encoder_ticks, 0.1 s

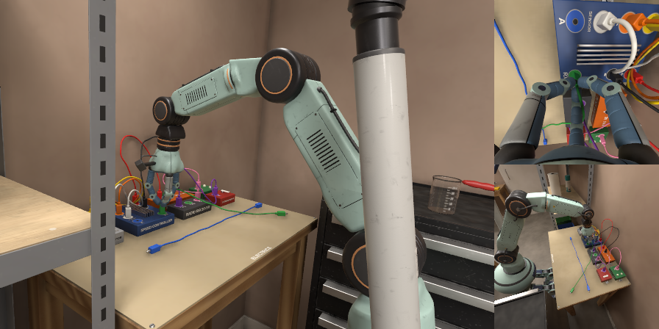R joints 3 20 80 0 63 26, 551 -28 67, 10 -1 -99, 87 -48 9, 6, tips 0 -11 147, 10 5 146, -9 5 146. Torso joints 127. Base. Camera -112 595 356, 53 -83 -19, -83 -55 8
2081,2270,2961,2053,2760,2343,6,0,-11,147,10,5,146,-9,5,146,127,0,0,2048

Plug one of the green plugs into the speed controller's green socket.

2083,2272,2959,2054,2767,2341,3,0,-10,147,8,5,147,-7,3,147,127,0,0,2048
